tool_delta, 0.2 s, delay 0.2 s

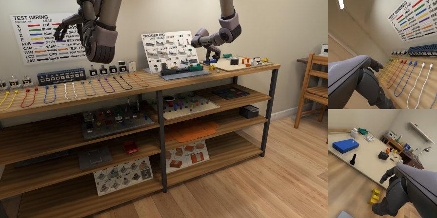R 338 327 1582, 0 100 1, 93 0 38, 36, tips 15 11 124, 24 82 126, 5 44 74, -11 40 66, -27 38 60. L -462 96 1127, -25 97 -4, 97 25 -7, 96, tips 15 12 123, 26 -105 124, 5 -106 125, -16 -106 122, -40 -102 103. Base. Camera 1236, -2 39 92, 100 5 0

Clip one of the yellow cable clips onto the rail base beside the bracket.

R499501519500499498501t499499500i500500500m500500500r500500500l500500499 L500500500 B500500500
